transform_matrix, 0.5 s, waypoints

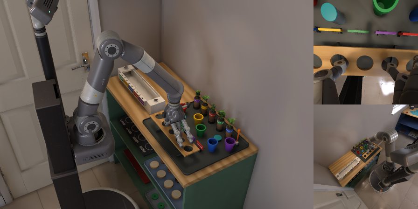R 489 -36 82, 0 -1 -100, 16 -99 1, 89, tips 0 -60 176, 30 126 155, 0 52 179, -30 126 155. Base. Camera -47 -1231 1309, 27 73 -62, 94 -35 0
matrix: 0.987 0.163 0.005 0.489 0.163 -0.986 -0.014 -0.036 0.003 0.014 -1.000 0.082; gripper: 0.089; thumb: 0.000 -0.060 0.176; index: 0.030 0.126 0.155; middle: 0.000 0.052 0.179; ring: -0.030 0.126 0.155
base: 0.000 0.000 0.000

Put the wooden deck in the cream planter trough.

matrix: 0.987 0.164 0.001 0.484 0.164 -0.986 -0.014 0.068 -0.002 0.014 -1.000 0.127; gripper: 0.074; thumb: 0.000 -0.045 0.175; index: 0.030 0.127 0.156; middle: 0.000 0.031 0.177; ring: -0.030 0.127 0.156
